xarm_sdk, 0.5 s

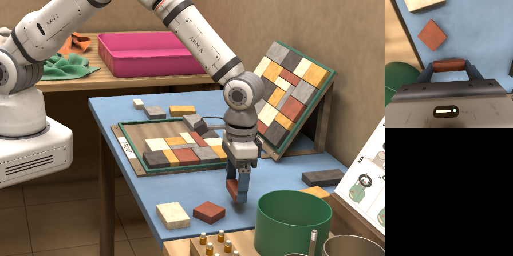R 286 -558 48, 0 -1 -100, 51 86 0, 76. Camera -619 -1353 661, 64 67 -37, 73 -68 5
arm.set_servo_cartesian([286.2, -558.4, 48.1, -179.8, 0.2, 149.6])
arm.set_gripper_position(587)

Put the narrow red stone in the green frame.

arm.set_servo_cartesian([290.8, -449.3, 74.2, -180.2, 0.2, 151.6])
arm.set_gripper_position(520)
